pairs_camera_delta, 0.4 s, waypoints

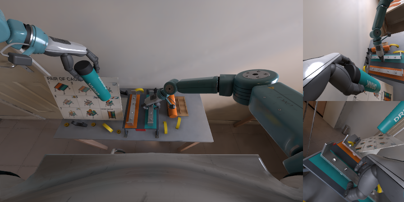R -3 53 646, 0 57 82, -100 -2 1, 23, tips 16 20 107, 16 74 107, 6 44 74. L -241 -108 386, 0 54 84, -65 64 -41, 47, tips 16 -13 124, 24 -75 126, 6 -76 124. Base. Head 0 57. Camera 1447, 0 -54 -84

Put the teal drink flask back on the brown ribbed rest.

R: position x=+9 y=-41 z=-55 rotation rx=-1.2 ry=+0.6 rz=+0.8 grip=+1 thumb thumb_x=+0 thumb_y=+0 thumb_z=+0 index index_x=+0 index_y=+0 index_z=+0 middle middle_x=+0 middle_y=+0 middle_z=+1 | L: position x=+0 y=-1 z=-1 grip=-15 thumb thumb_x=+2 thumb_y=-38 thumb_z=-10 index index_x=-2 index_y=+19 index_z=-5 middle middle_x=+0 middle_y=+19 middle_z=-7 | base forward=+0 left=+0 turn_left=+0.0
